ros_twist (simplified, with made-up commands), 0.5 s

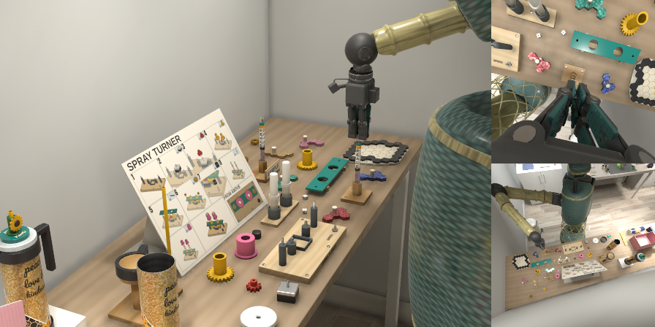R 635 -187 204, 0 -1 -100, 46 -89 1, 6. Base. Camera -673 1050 926, 76 -50 -41, -56 -83 -3

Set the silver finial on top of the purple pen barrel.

twist: {linear: {x: 0.000, y: -0.001, z: 0.016}, angular: {x: 0.00, y: 0.00, z: 0.00}}
gripper: {position: 0.000}
cmd_vel: {linear: {x: 0.000, y: 0.000}, angular: {z: 0.000}}
